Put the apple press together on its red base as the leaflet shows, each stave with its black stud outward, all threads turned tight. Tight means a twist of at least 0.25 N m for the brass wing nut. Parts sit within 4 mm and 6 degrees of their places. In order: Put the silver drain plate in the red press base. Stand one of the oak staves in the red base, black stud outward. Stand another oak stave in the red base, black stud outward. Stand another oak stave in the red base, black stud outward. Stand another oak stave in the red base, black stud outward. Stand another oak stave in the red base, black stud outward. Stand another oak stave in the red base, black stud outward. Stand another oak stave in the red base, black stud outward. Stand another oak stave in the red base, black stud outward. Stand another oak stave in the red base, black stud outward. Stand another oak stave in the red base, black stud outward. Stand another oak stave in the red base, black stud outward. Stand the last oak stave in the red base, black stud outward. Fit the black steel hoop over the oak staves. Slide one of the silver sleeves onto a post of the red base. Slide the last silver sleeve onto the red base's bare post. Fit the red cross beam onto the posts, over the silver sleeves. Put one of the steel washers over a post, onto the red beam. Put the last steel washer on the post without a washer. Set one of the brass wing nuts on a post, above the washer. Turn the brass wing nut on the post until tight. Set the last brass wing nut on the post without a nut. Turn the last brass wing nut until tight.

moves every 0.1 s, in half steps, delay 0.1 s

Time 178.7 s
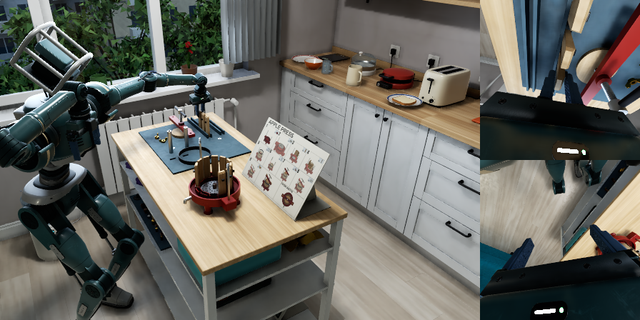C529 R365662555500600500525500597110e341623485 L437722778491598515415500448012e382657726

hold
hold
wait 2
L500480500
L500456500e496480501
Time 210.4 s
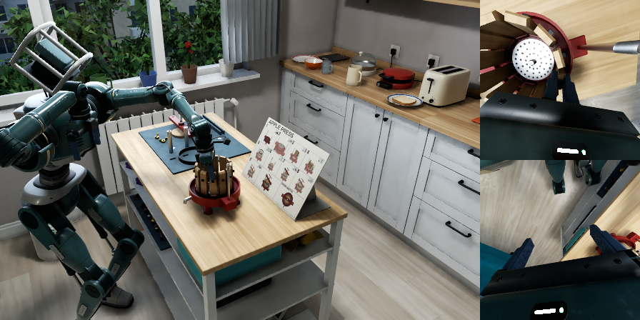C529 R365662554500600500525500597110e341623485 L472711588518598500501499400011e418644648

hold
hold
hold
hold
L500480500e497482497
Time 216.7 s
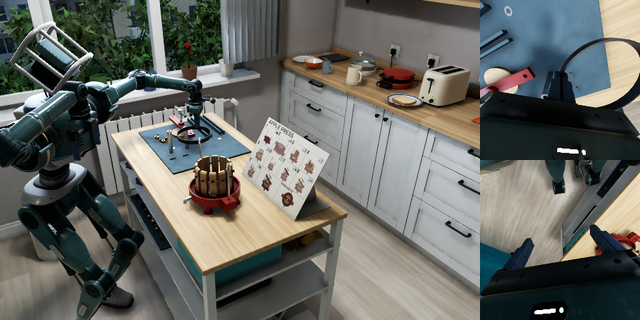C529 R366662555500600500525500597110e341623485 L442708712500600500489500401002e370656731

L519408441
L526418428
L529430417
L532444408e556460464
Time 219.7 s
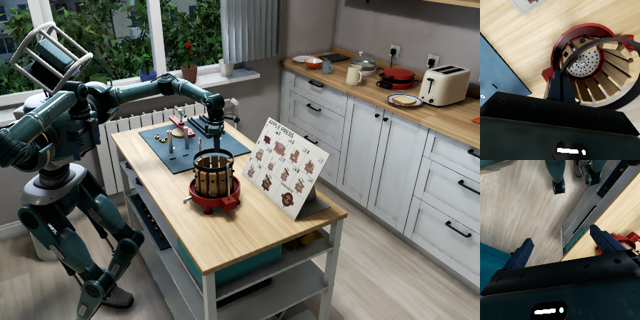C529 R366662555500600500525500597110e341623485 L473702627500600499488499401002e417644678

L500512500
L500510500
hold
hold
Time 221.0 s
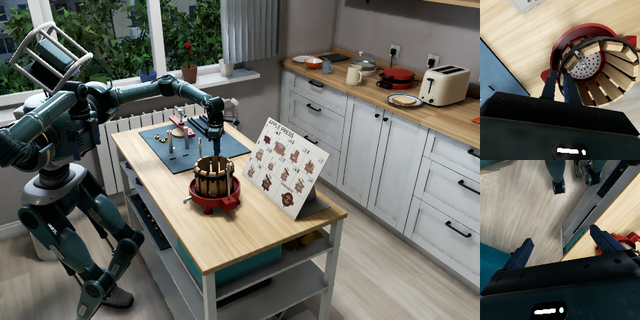C529 R366663554500600500525500597110e341623485 L473703627501600498489499401016e417645678

L475472551500498500503
L459484582500498500505
L451496599501496502500
L448504604501496502500
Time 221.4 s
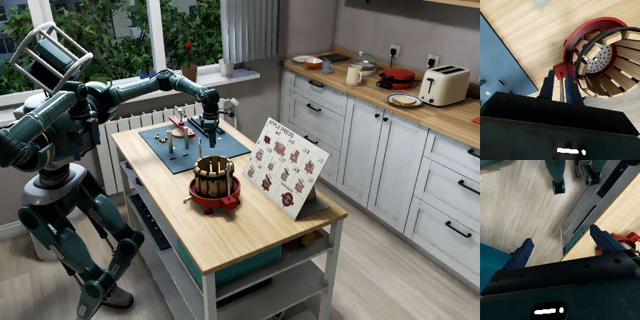C529 R365662555500600500525500597110e341623485 L465699642501600498490498400021e410643695

L447508602502496501500
L449508601502496499505
L449508601501496502500
L447510602501496502503
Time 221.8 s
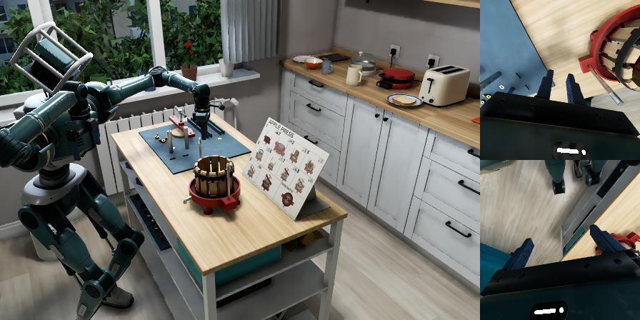C529 R365662555500600500525500597110e341623485 L454701664501600499493499400026e397646713

L447508602501494502500
L449506601
L450506603500496500500
L449508601502496499505
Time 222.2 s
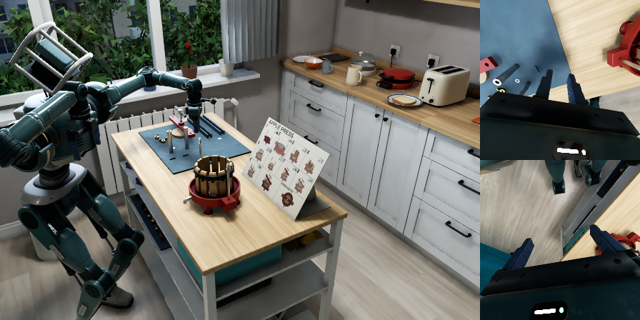C529 R365663554500600500525500597110e341623485 L443703686501600499497499400029e380652727

L449510601502494501500
L449508601501494502503
L449510601501496502500
L451514599502496501500e426532517
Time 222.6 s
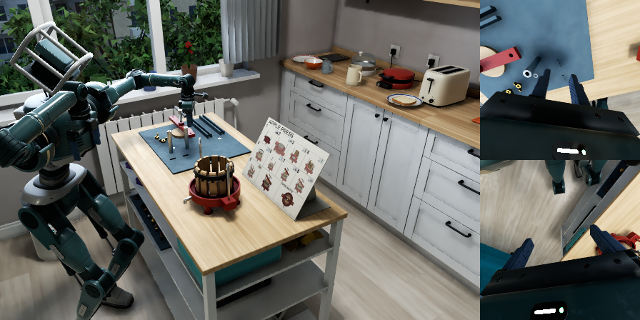C529 R365662555500600500525500597110e341623485 L432705708500600499500499400037e362658734

L461528582e439530511
L471540560500498500500
L484540533
L493532512
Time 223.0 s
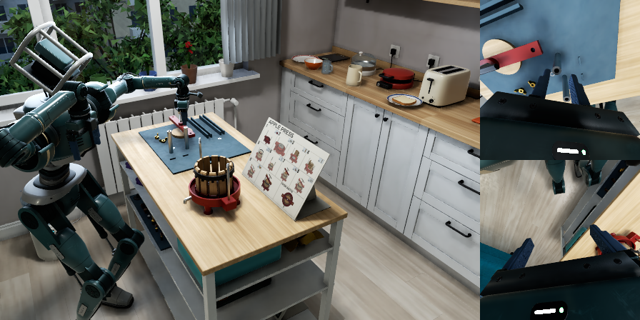C529 R365662555500600500525500597110e341623485 L425712721500600499502499400037e352663736

L500516500
hold
L500500500
hold
L500502500
L502510499
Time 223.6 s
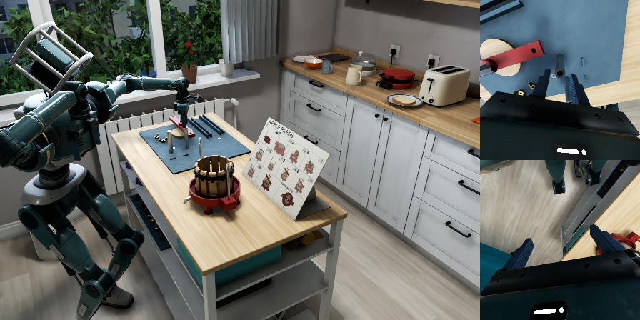C529 R365662554500600500525500597110e341623485 L425714721500600499502499400037e351663736

L502520499
L500532500
L500538500
L499532498
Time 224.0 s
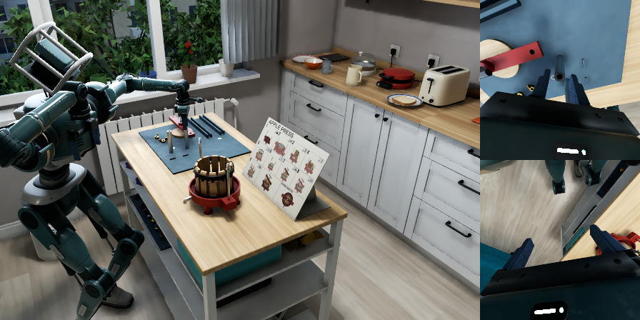C529 R365662554500600500525500597110e341623485 L425719721500600500502500400037e352662736

L499522498
L500512500
hold
hold
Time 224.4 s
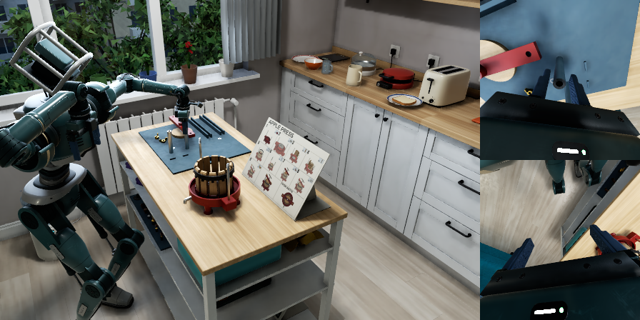C529 R365662555500600500525500597110e341623485 L425723721500600500502500400037e352662736

L500500500500500500463
hold
hold
hold
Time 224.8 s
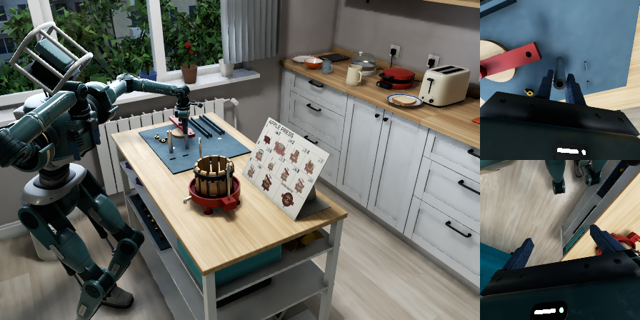C529 R365662554500600500525500597110e341623485 L425723721500600500502500400021e352662736

hold
hold
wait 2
L500480500
L500458500
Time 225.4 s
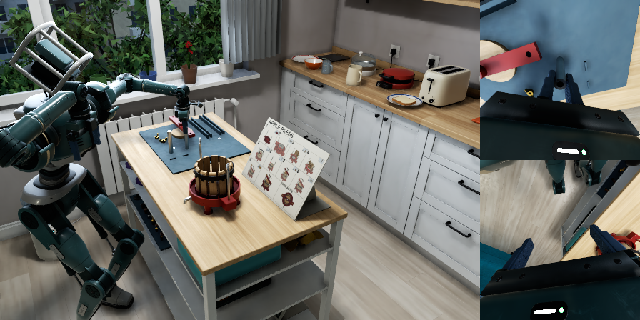C529 R366662555500600500525500597110e341623485 L425722721500600500502500400021e352662736

L501434496
L503422489e514500498
L512420461e530496496
L523428433
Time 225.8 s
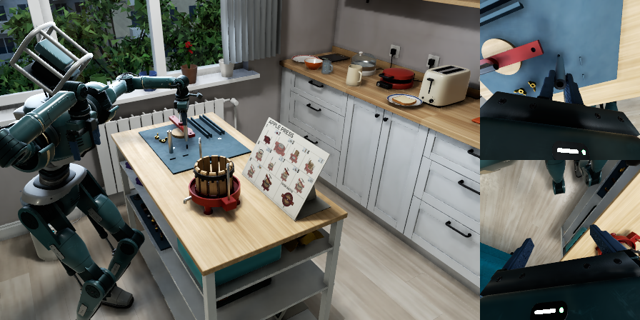C529 R365663555500600500525500597110e341623485 L426707717500600499502499400021e354662736

L528436415
L529440409
L529440409
L530440408
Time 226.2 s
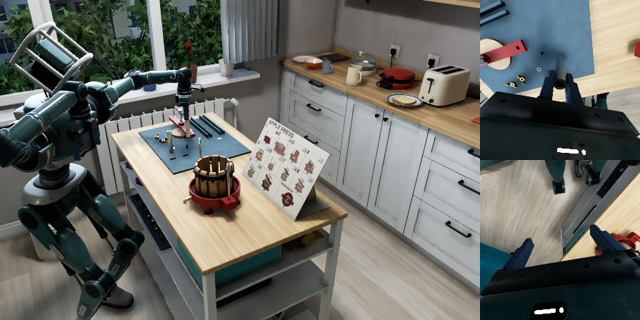C529 R365662555500600500525500597110e341623485 L432693699500600500502500400021e368656732

L530440406
L530442408e570452462
L530442408
L530440408
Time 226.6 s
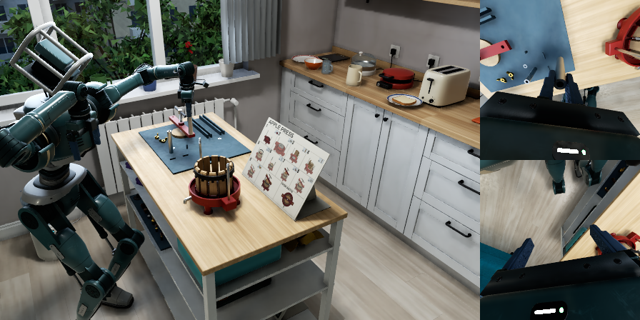C529 R366662555500600500525500597110e341623485 L439681679500600500502500400021e383646724

L530440408
L531440410
L529442409
L530442406
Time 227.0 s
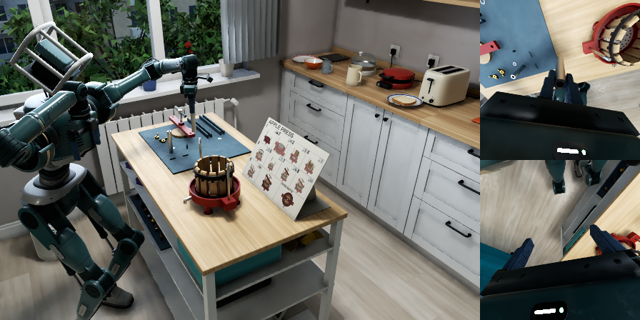C529 R366662555500600500525500597110e341623485 L445668660500600499502499400021e396636711

L530442408499502498500e546450421
L529442411e535442418
L527450418e525444420
L524464429500500500500e519460428
